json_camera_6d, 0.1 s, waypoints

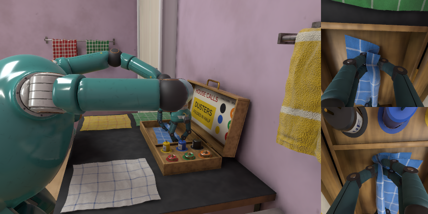R 93 145 968, 5 96 27, -96 12 -24, 0, tips 0 4 144, 12 23 145, -12 19 145. L 31 101 1134, 6 96 27, 97 -12 21, 0, tips 0 8 147, 12 -5 147, -12 -4 148. Base. Camera 413, 2 -97 -25
{"right": {"position": [0.093, 0.145, 0.968], "rotation": [0.259, 0.250, -0.933, -0.965, 0.120, -0.235], "gripper": 0.000, "thumb": [0.000, 0.004, 0.144], "index": [0.012, 0.023, 0.145], "middle": [-0.012, 0.019, 0.145]}, "left": {"position": [0.031, 0.101, 1.134], "rotation": [-0.237, -0.250, 0.939, 0.970, -0.116, 0.213], "gripper": 0.000, "thumb": [0.000, 0.008, 0.147], "index": [0.012, -0.005, 0.147], "middle": [-0.012, -0.004, 0.148]}, "base": [0.000, 0.000, 0.000]}

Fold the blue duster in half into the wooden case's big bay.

{"right": {"position": [0.094, 0.145, 0.968], "rotation": [0.259, 0.250, -0.933, -0.965, 0.120, -0.235], "gripper": 0.000, "thumb": [0.000, 0.005, 0.143], "index": [0.012, 0.023, 0.146], "middle": [-0.012, 0.018, 0.145]}, "left": {"position": [0.031, 0.103, 1.134], "rotation": [-0.237, -0.252, 0.938, 0.970, -0.117, 0.213], "gripper": 0.000, "thumb": [0.000, -0.001, 0.143], "index": [0.012, 0.000, 0.145], "middle": [-0.012, 0.005, 0.145]}, "base": [0.000, 0.000, 0.001]}
